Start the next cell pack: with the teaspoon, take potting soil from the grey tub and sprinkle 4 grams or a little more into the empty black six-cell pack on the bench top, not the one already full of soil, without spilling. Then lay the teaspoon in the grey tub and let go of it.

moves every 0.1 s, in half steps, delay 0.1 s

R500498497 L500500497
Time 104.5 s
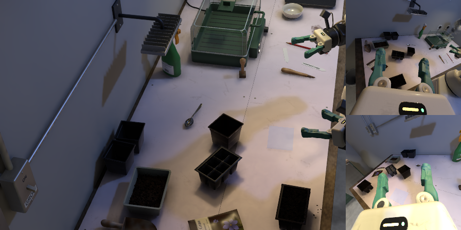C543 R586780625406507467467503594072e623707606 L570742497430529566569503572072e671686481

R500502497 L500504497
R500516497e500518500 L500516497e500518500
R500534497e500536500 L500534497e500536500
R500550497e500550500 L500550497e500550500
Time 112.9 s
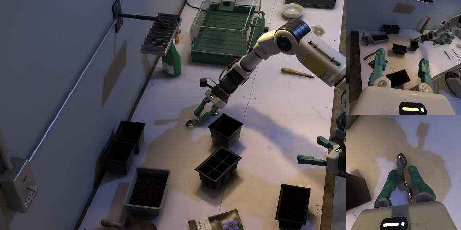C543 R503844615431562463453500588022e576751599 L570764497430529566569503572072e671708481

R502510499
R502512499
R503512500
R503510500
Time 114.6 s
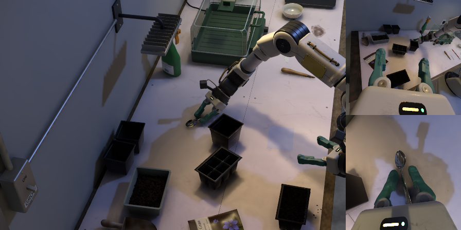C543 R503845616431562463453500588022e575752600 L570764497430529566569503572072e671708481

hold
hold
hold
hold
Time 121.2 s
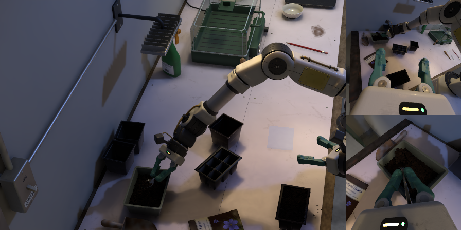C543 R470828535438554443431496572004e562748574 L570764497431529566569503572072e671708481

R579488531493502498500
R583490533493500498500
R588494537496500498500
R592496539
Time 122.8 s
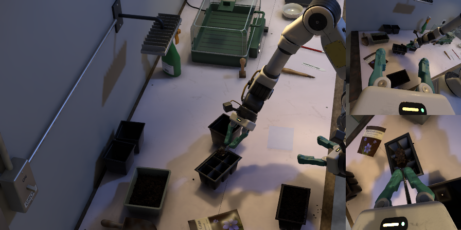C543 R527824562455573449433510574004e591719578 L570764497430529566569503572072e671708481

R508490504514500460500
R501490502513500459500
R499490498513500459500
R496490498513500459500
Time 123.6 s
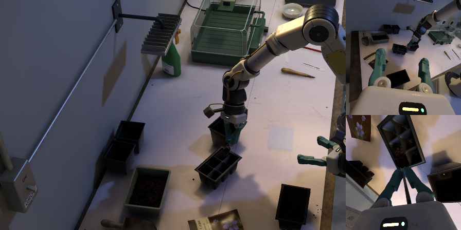C543 R527821562497593463443529577004e584720565 L570764497430529566569503572072e671708481

R492488496512500460500e454530465
R492488496512500460500e452536462
R491488495512500460500e450542463
R491490495513500462500e451544465
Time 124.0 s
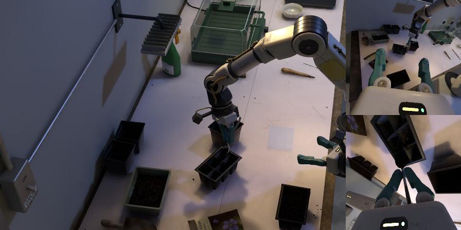C543 R525819561524593471453537580004e575727558 L570764497430529566569503572072e671708481

R493490495511498466500e457544468
R495494497509498473500e463542470
R496494498507500479500
R497496497504500486500
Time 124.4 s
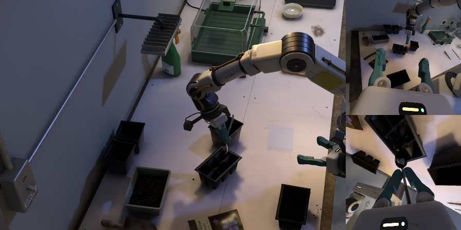C543 R523818561541588477459540582004e568734553 L570764497430529566569503572072e671708481

Re490514490
hold
hold
hold
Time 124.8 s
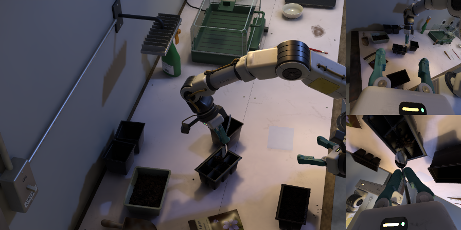C543 R523818561545587478461541583004e567736552 L570764497430529566569503572072e671708481

hold
hold
hold
hold
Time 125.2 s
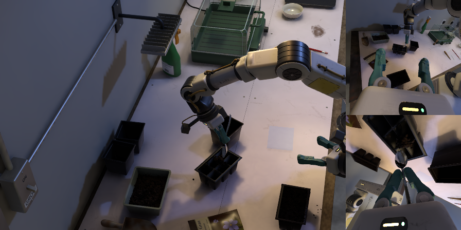C543 R523818561545587478461541583004e567736552 L570764497430529566569503572072e671708481

hold
hold
hold
hold
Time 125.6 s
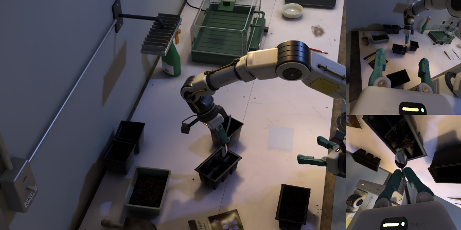C543 R523818561545587478461541583004e567736552 L570764497430529566569503572072e671708481

hold
hold
hold
hold
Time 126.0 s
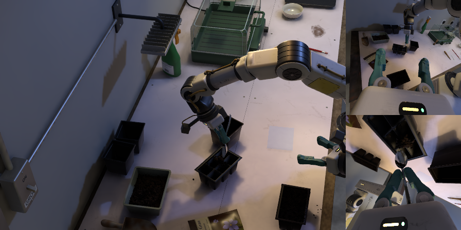C543 R523818561545587478461541583004e567736552 L570764497430529566569503572072e671708481

hold
hold
hold
hold
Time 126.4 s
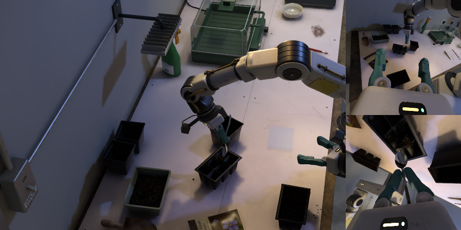C543 R523818561545587478461541583004e567736552 L570764497430529566569503572072e671708481

hold
hold
hold
hold
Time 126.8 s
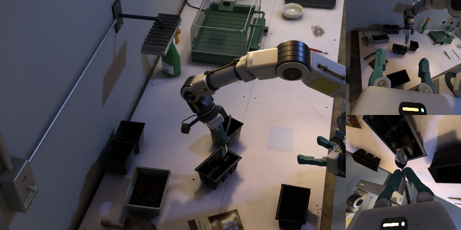C543 R523818561545587478461541583004e567736552 L570764497430529566569503572072e671708481

hold
hold
hold
hold
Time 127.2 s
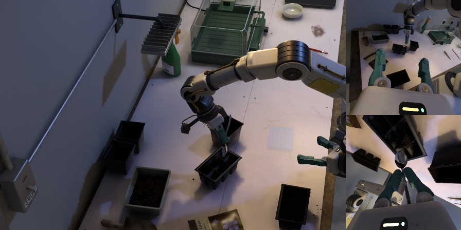C543 R523818561545587478461541583004e567736552 L570764497430529566569503572072e671708481

hold
hold
hold
hold
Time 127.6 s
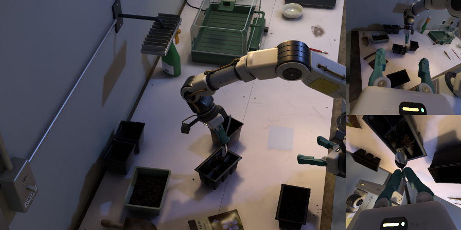C543 R523818561545587478461541583004e567736552 L570764497430529566569503572072e671708481

hold
hold
hold
hold
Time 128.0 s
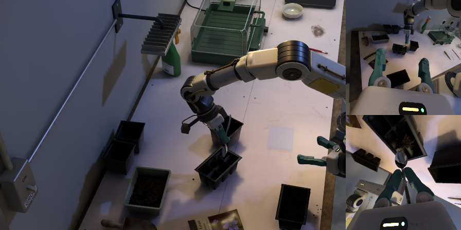C543 R523818561545587478461541583004e567736552 L570764497430529566569503572072e671708481

hold
hold
hold
hold
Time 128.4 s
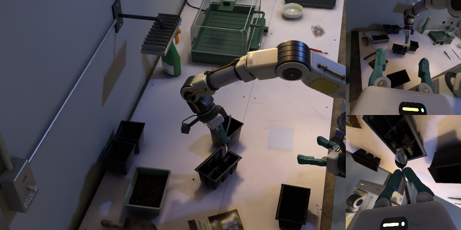C543 R523818561545587478461541583004e567736552 L570764497430529566569503572072e671708481

hold
hold
hold
hold
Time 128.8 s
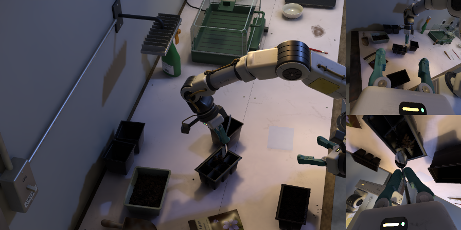C543 R523818561545587478461541583004e567736552 L570764497430529566569503572072e671708481

hold
hold
hold
hold
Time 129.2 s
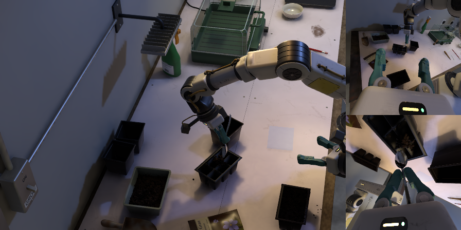C543 R523818561545587478461541583004e567736552 L570764497430529566569503572072e671708481

hold
hold
hold
hold
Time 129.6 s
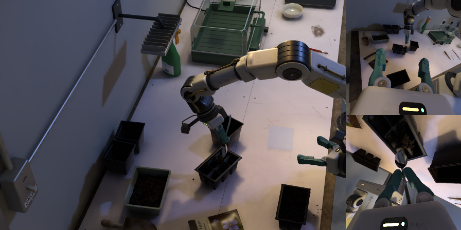C543 R523818561545587478461541583004e567736552 L570764497430529566569503572072e671708481

hold
hold
hold
hold
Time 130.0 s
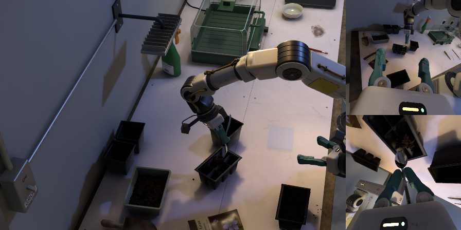C543 R523818561545587478461541583004e567736552 L570764497430529566569503572072e671708481

hold
hold
hold
hold
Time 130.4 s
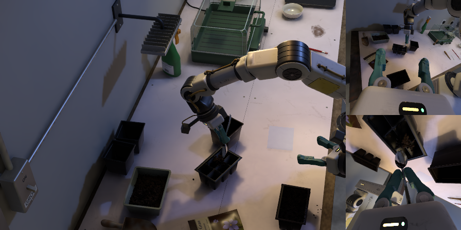C543 R523818561545587478461541583004e567736552 L570764497430529566569503572072e671708481

hold
hold
hold
hold
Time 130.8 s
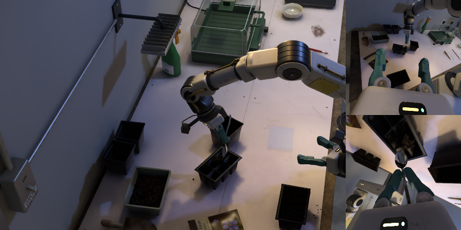C543 R523818561545587478461541583004e567736552 L570764497430529566569503572072e671708481

hold
hold
hold
hold
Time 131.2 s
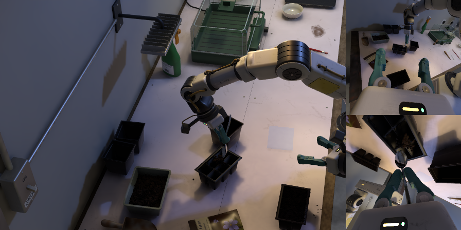C543 R523818561545587478461541583004e567736552 L570764497430529566569503572072e671708481

hold
hold
hold
hold
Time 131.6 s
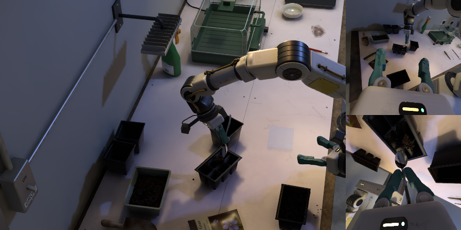C543 R523818561545587478461541583004e567736552 L570764497430529566569503572072e671708481

hold
hold
hold
hold
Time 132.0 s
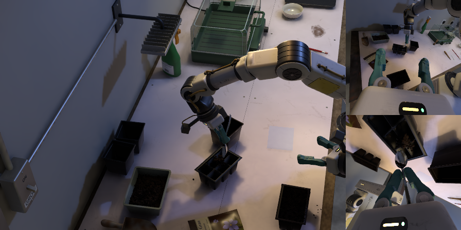C543 R523818561545587478461541583004e567736552 L570764497430529566569503572072e671708481

hold
hold
hold
hold
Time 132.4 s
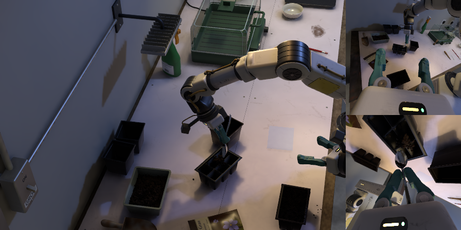C543 R523818561545587478461541583004e567736552 L570764497430529566569503572072e671708481

hold
hold
hold
hold
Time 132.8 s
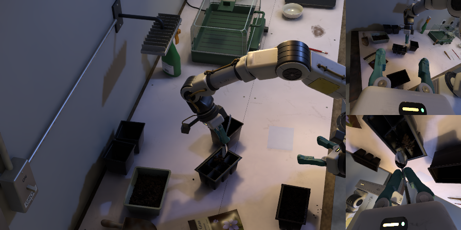C543 R523818561545587478461541583004e567736552 L570764497430529566569503572072e671708481

hold
hold
hold
hold
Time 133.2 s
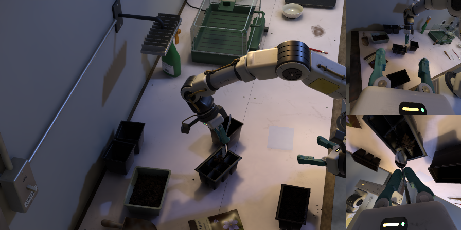C543 R523818561545587478461541583004e567736552 L570764497430529566569503572072e671708481

hold
hold
hold
hold
